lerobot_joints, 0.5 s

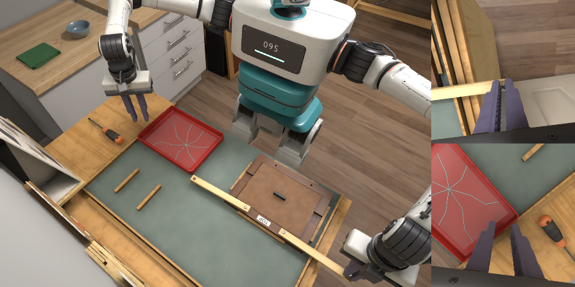R joints 116 50 -108 97 -73 90 4, 474 -267 135, 0 1 -100, 65 -76 0, 25. L joints 110 63 -116 78 100 -83 12, 497 467 55, 0 0 -100, -1 100 0, 8. Torso joints 376. Base. Camera 800 295 798, -46 -37 -81, -59 80 -2
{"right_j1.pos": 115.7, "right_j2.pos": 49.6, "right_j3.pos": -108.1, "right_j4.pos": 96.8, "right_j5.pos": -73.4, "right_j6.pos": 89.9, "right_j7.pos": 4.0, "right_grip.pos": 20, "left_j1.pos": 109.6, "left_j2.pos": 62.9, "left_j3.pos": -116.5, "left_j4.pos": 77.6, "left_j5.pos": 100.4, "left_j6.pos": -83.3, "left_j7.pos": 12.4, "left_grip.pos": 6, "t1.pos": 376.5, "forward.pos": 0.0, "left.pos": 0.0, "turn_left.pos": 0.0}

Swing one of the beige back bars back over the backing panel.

{"right_j1.pos": 112.9, "right_j2.pos": 55.4, "right_j3.pos": -109.4, "right_j4.pos": 84.5, "right_j5.pos": -77.0, "right_j6.pos": 91.0, "right_j7.pos": -40.4, "right_grip.pos": 43, "left_j1.pos": 114.1, "left_j2.pos": 76.2, "left_j3.pos": -116.1, "left_j4.pos": 98.5, "left_j5.pos": 95.0, "left_j6.pos": -86.6, "left_j7.pos": 21.2, "left_grip.pos": 4, "t1.pos": 376.9, "forward.pos": 0.0, "left.pos": 0.0, "turn_left.pos": 0.0}
